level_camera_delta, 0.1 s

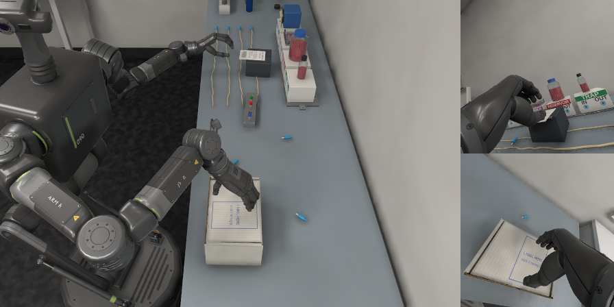R 10 846 655, -15 99 5, 98 15 -15, 80, tips 15 -1 125, 21 94 126, 4 94 126, -13 95 122, -28 96 106. L -3 889 1471, 89 44 -7, -45 86 -24, 24, tips 15 -27 125, 21 -67 125, 4 -67 125, -12 -67 121, -27 -69 110. Base. Camera 1018, 0 72 69, 100 0 0

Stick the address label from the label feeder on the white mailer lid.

R500500500500500500499t501500500i500500499m500500500r500500500l500500500 L508534539522497498499t499500500m500500500r500500500l500500500 B500500500
